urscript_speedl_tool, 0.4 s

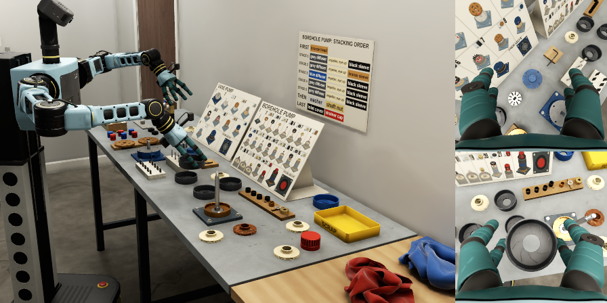R -109 534 1639, 60 77 21, 32 0 -95, 100, tips 19 -58 131, 19 58 131, -19 49 133, -19 -49 133. L -206 457 2217, 59 77 -26, -40 0 -92, 112, tips 19 66 131, 19 -66 131, -19 -66 131, -19 66 131. Base. Camera 708, 0 30 95, 100 0 0

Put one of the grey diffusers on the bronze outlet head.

speedl(in_tool([0.104, 0.188, 0.014, -0.27, 0.02, 0.33]), a=5) # right
rq_move(27) # right
set_thumb([0.000, 0.000, 0.000]) # right
set_index([0.000, 0.000, 0.000]) # right
set_middle([0.000, 0.000, 0.000]) # right
set_ring([0.000, 0.000, 0.000]) # right
speedl(in_tool([0.000, 0.000, 0.000, 0.00, 0.00, 0.00]), a=5) # left
rq_move(0) # left
set_thumb([0.000, 0.000, 0.000]) # left
set_index([0.000, 0.000, 0.000]) # left
set_middle([0.000, 0.000, 0.000]) # left
set_ring([0.000, 0.000, 0.000]) # left
set_base([0.000, 0.000, 0.000])
